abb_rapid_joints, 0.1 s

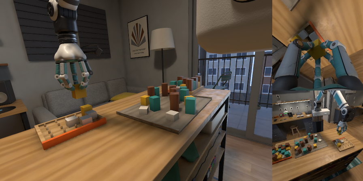R joints -19 45 84 0 51 -81, 643 198 188, -1 0 -100, -16 99 0, 38, tips 0 -29 146, 25 -9 146, 15 21 146, -14 21 145, -25 -9 146. Torso joints 830. Base. Camera 122 285 257, 81 -55 -22, -58 -81 -8
MoveAbsJ [-18.6,44.8,84.3,0.2,51.3,-80.8], vmax, fine, tool0;
g_MoveTo 38.0;
Set_thumb [0.0,-29.5,146.4];
Set_index [25.4,-8.7,146.2];
Set_middle [14.7,21.2,145.9];
Set_ring [-14.5,21.3,145.4];
Set_little [-25.4,-8.6,146.1];
Set_torso [830.5];
Set_base [0.0,0.0,0.0];

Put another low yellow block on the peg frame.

MoveAbsJ [-20.6,50.2,79.3,0.6,50.6,-78.9], vmax, fine, tool0;
g_MoveTo 23.2;
Set_thumb [0.0,-18.5,141.7];
Set_index [11.5,-5.3,139.3];
Set_middle [11.4,7.4,139.9];
Set_ring [-12.3,9.4,140.4];
Set_little [-12.6,-4.4,140.0];
Set_base [0.1,0.0,0.0];
